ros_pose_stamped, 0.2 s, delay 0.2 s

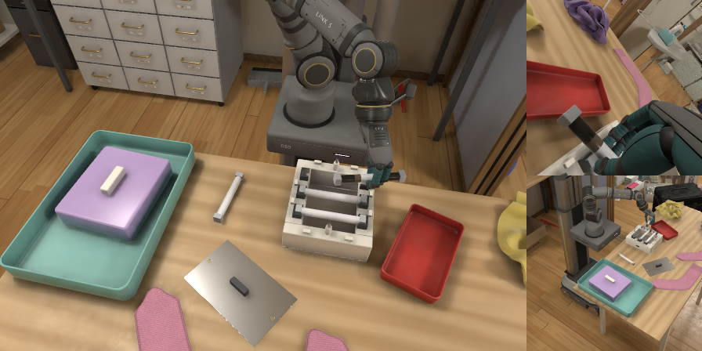R 419 166 128, -7 -2 -100, 95 29 -8, 12, tips 12 27 105, 18 52 105, 3 52 105. Base. Camera 941 78 689, -64 -16 -75, -23 97 -1
pose: {position: {x: 0.4188, y: 0.1662, z: 0.1283}, orientation: {x: -0.594, y: -0.804, z: 0.032, w: 0.023}}
gripper: {position: 0.0120}
thumb: {thumb_x: 0.0122, thumb_y: 0.0274, thumb_z: 0.1049}
index: {index_x: 0.0176, index_y: 0.0519, index_z: 0.1052}
middle: {middle_x: 0.0031, middle_y: 0.0521, middle_z: 0.1054}
base: {forward: 0.0000, left: 0.0000, turn_left: 0.000}

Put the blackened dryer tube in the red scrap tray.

pose: {position: {x: 0.4594, y: 0.2430, z: 0.1272}, orientation: {x: -0.448, y: -0.894, z: 0.014, w: 0.006}}
gripper: {position: 0.0000}
thumb: {thumb_x: 0.0125, thumb_y: 0.0329, thumb_z: 0.1036}
index: {index_x: 0.0174, index_y: 0.0485, index_z: 0.1043}
middle: {middle_x: 0.0032, middle_y: 0.0507, middle_z: 0.1047}
base: {forward: 0.0001, left: -0.0001, turn_left: 0.000}
